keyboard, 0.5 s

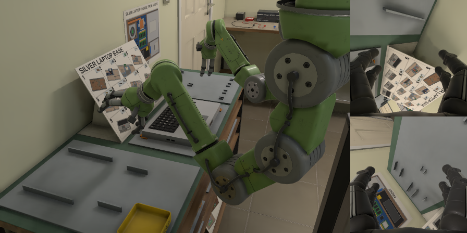R 130 432 1359, -11 70 70, 11 71 -69, 124, tips 18 -70 147, 18 70 147, -18 70 147, -18 -70 147. L -176 445 826, -60 68 42, -76 -65 -3, 110, tips 19 63 147, 18 -63 146, -18 -63 146, -18 63 146. Base. Camera 1392, 0 47 88, 100 1 0

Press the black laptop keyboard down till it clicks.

R> x1 L> a27 r10 s36 k7 q4 j2
